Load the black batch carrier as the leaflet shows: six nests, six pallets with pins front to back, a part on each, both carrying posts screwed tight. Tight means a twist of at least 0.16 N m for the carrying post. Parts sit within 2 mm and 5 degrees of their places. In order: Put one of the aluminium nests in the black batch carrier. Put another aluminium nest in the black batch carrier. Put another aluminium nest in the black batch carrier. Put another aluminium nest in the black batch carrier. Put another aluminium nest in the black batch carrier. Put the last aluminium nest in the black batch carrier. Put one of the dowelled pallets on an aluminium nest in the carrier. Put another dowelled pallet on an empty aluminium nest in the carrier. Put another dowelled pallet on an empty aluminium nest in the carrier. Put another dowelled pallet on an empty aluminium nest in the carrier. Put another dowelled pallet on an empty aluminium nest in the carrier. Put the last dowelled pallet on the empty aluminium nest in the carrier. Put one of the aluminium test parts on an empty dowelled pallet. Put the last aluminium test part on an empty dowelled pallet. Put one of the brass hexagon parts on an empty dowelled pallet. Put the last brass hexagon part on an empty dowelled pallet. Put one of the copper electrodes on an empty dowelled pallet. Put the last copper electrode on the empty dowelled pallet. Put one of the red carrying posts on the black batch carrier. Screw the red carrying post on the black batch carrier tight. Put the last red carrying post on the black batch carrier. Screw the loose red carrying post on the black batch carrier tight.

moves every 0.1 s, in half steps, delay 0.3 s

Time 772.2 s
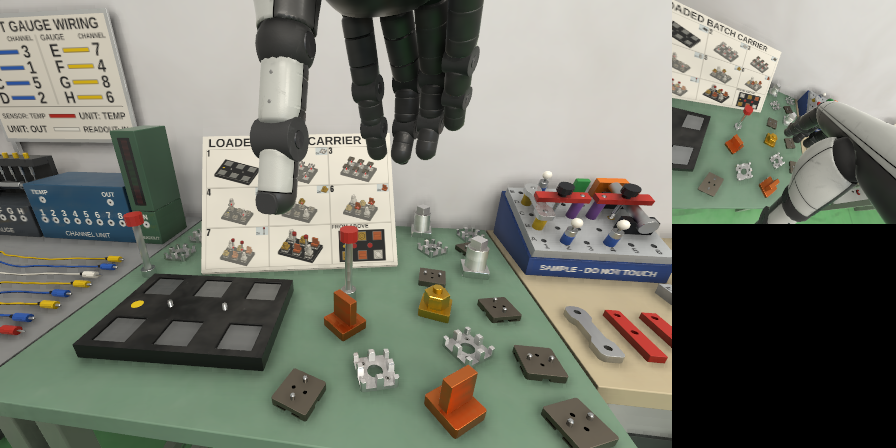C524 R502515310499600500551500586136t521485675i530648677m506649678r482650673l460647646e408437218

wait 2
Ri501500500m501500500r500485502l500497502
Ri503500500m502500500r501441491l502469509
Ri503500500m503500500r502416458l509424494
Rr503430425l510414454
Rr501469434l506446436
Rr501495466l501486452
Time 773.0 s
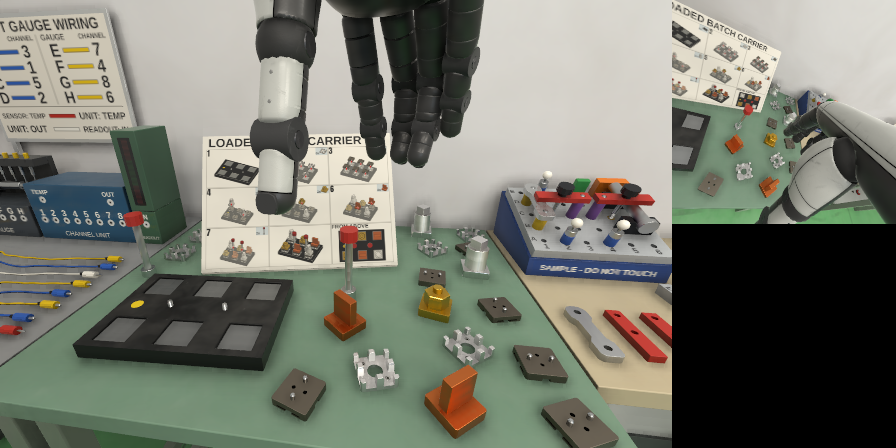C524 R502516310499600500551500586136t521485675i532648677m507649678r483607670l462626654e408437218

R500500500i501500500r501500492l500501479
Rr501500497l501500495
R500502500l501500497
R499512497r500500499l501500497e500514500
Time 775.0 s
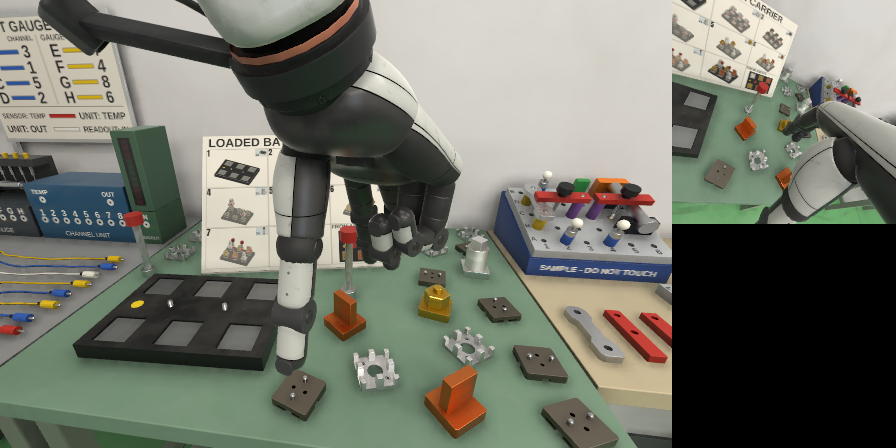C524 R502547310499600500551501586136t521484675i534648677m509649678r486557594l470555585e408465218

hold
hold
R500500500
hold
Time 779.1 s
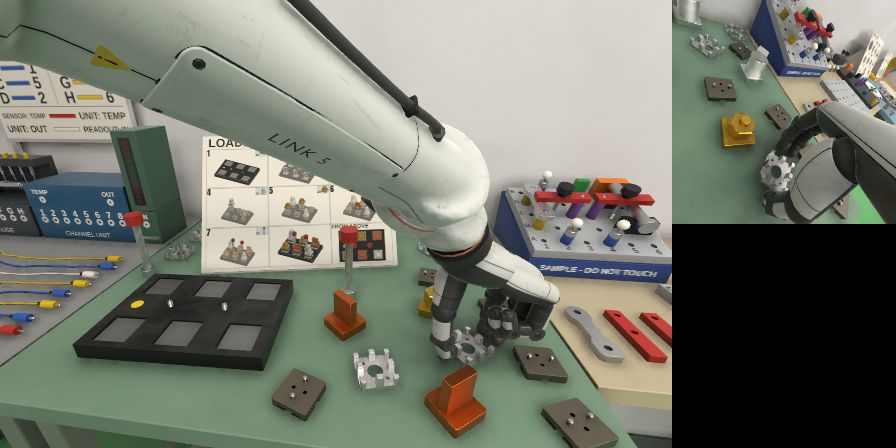C524 R548587338500600500590500543066t522523676i534610678m509610678r486557594l469556585e450483254

Rm500496500
Rt500504500i500495500m500496500
Rt500503500i500496500m500496500
Rt500503500i500496500m500496500
Rt500503500i500496500m500496500
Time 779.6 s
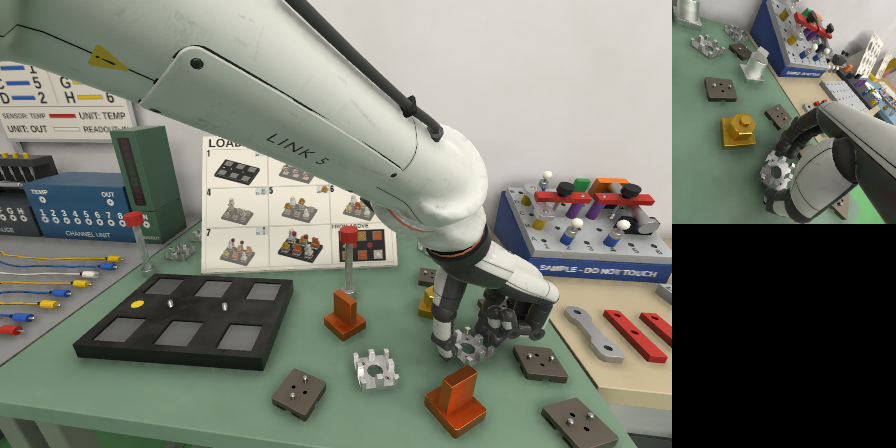C524 R548587338500600500590500543058t522527676i534605678m509607677r486557594l469556585e450483254

Rt499503500i500496500m500496500
Rt499503500i500496500m500496500
Rt500503500i500496500m500496500
Rt500502500i500499500m501500500
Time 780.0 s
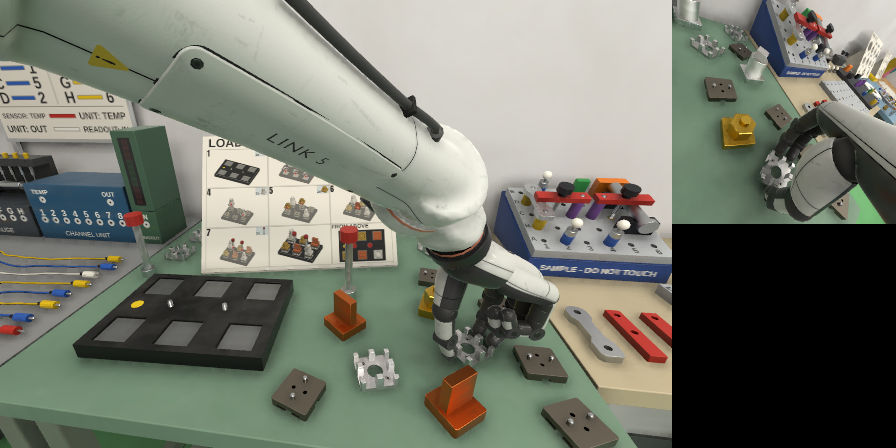C524 R548587338500600500590500543050t522530676i534600678m509602677r486557594l469556585e450483254

Rt501508499i499497499m500498499r500500497l501500498
Rt501515497i499494498m500495498r500500496l501501496
Rt501517497i499493499m499493498r500500496
Rt501516497i499491499m500492498r500500496l501501496
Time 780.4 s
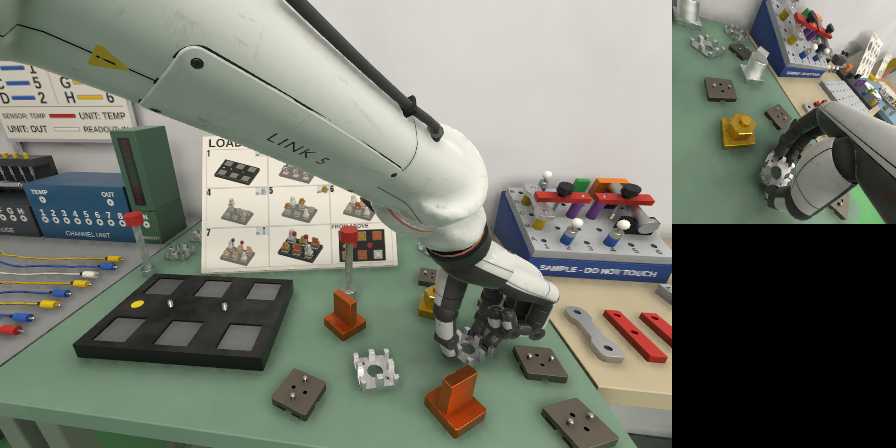C524 R548587338500600500590500543045t521532676i534598678m509599678r486557593l470556584e450483254

Ri499491498r500500496l501501497
Rt501516497m500492498r500501496l501501497
R499496497r500501496l500501497
R499484497
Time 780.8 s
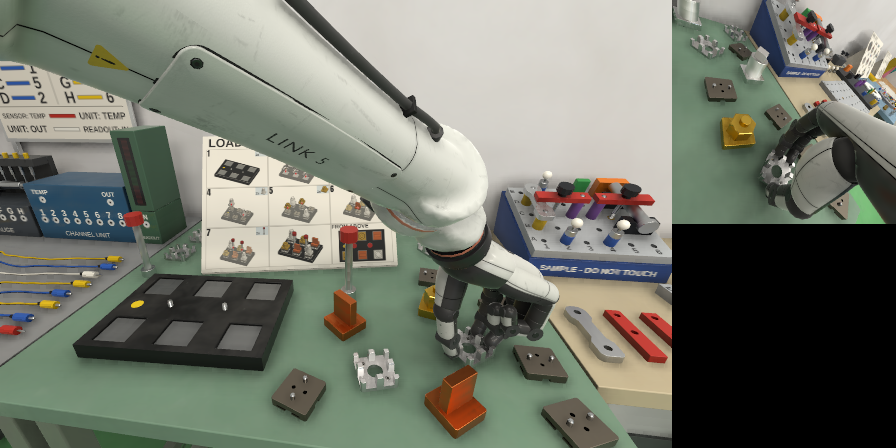C524 R548587338500600500590500543042t521534676i533597678m509598677r486557588l470557580e450483254

R495466497r500501496l500501497
R472446496500494500500
R443434491500488500500r499501497l500501497
R413440488500482500500
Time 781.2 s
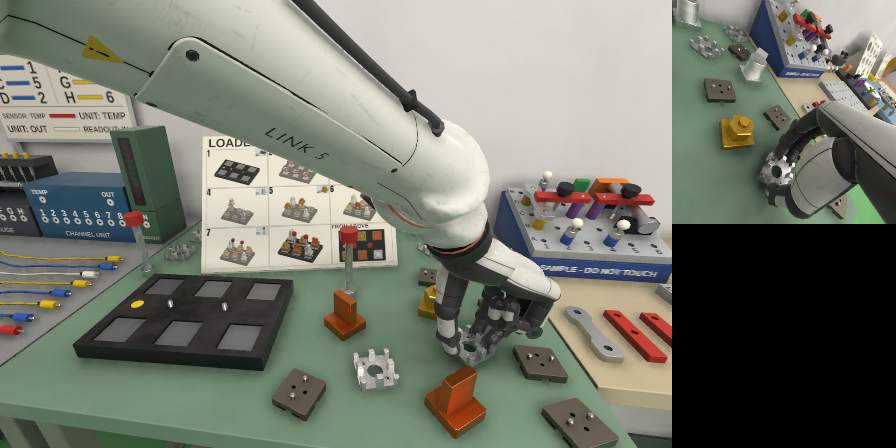C524 R548584337500600500590500543042t521534676i533597678m509597677r486558583l470558576e449482253

R392458488499478502500r499502498
R380474490499476502500
R377480495499474502500
R375488501499474502500
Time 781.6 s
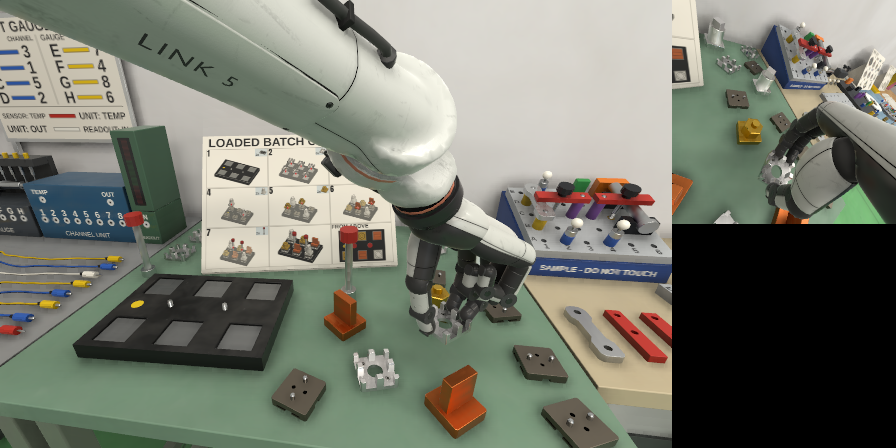C524 R534573336501600501585499552042t521534676i533597678m509597677r486559581l469559573e440477246

R375494506498474503500
R378498509500474504500
R377498516500472504500
R377498523500472504500
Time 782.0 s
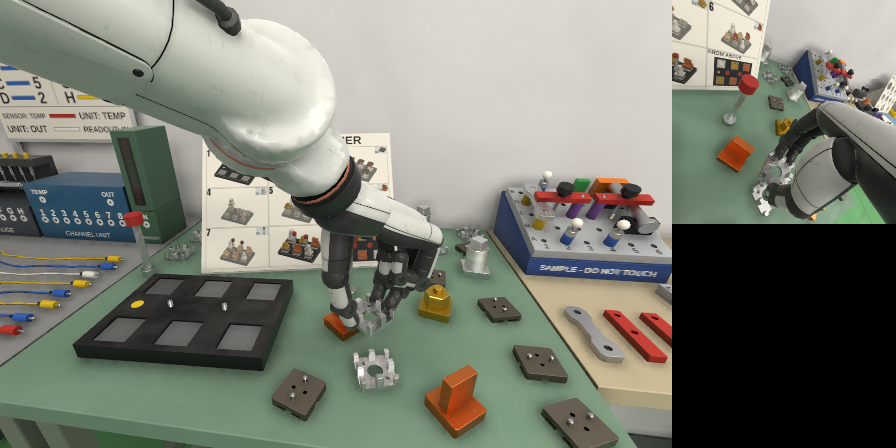C524 R508569335502600500574498567042t521534676i533597678m509597677r485560580l469559573e425473234

R381500528500472504500
R380500534500472504500
R383500540500474504500
R385502546500474504500
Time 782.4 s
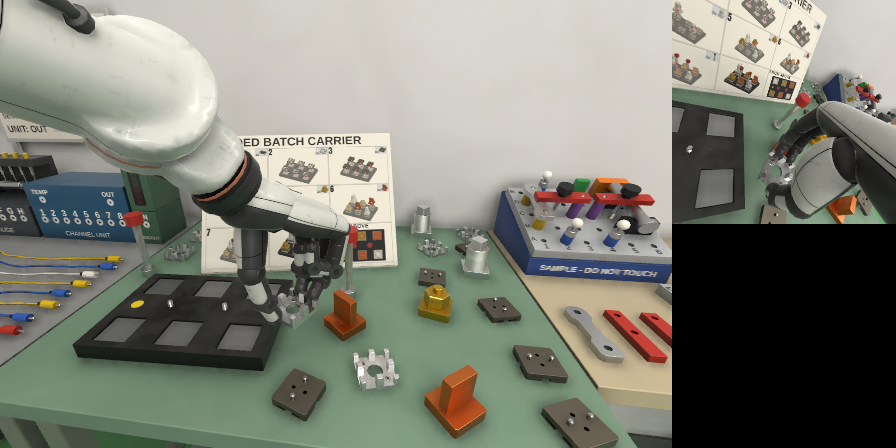C524 R481569339501600500559499581042t521534676i533597678m509597677r485560580l469559573e417472225

R388502549500472504500
R389504555500472504500
R391506560501474503500
R395510565501474503500
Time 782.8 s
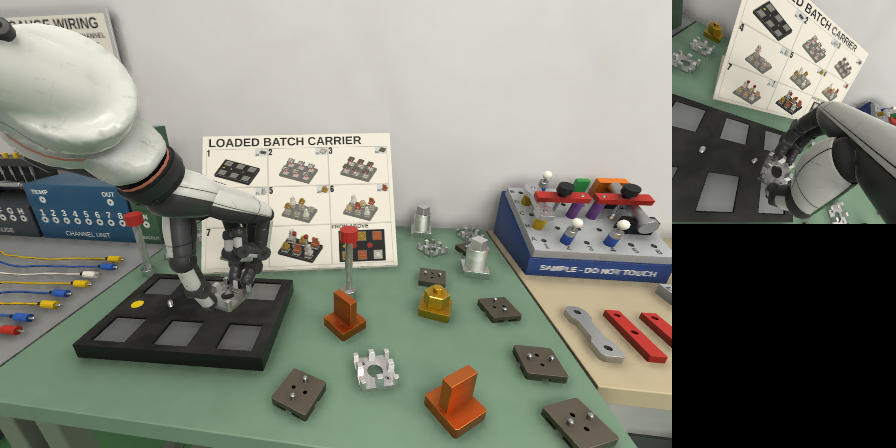C524 R456569348501600500542500591042t521534676i533597678m509597677r485560580l469559573e417472222

R398512567503474504500
R411520565503478504500
R425528556503482504500
R454532534503488504500
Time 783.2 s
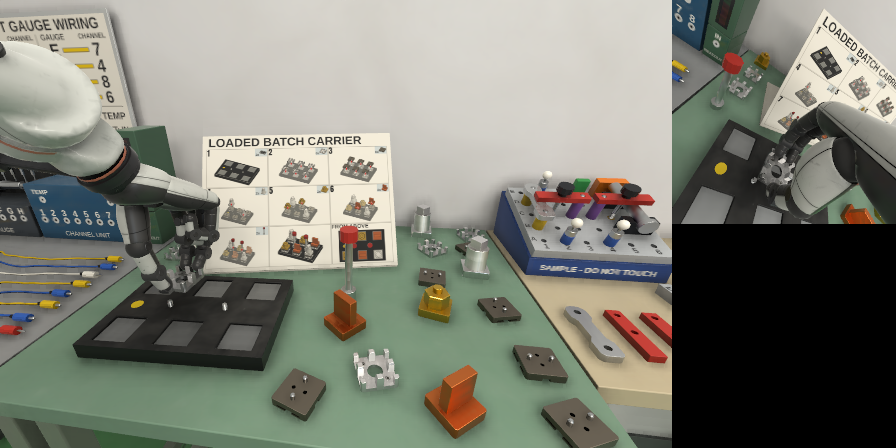C524 R430571364501600499521501598042t521534676i533597678m509597677r485560580l469559573e419472234

R481530513503494504500
R497518501
Rt502516497i500492499m499493498r500501499
hold
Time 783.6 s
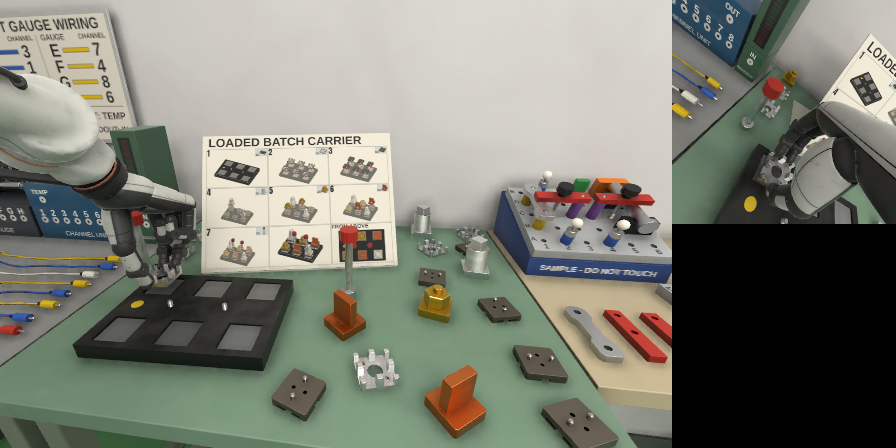C524 R419578372501600499511501599042t521534676i533597678m509597677r485560580l469559573e418474243

hold
R500500500
R502502501
R502504501
